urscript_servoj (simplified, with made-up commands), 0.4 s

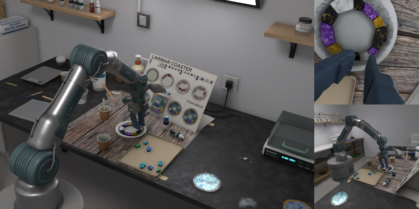R joints 18 40 88 -3 43 95, 648 -207 43, 13 -8 -99, 92 -36 15, 21. Torso joints 45. Base. Camera -878 -606 1034, 85 18 -49, 24 -97 5
servoj([0.3110, 0.7038, 1.5350, -0.0471, 0.7516, 1.6620])
rq_move(195)
set_torso([0.045])
set_base([0.000, 0.000, 0.0000])

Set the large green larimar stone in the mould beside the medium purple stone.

servoj([0.3632, 0.6648, 1.5936, 0.0835, 0.7633, 0.8159])
rq_move(202)
set_base([0.000, 0.000, 0.0001])
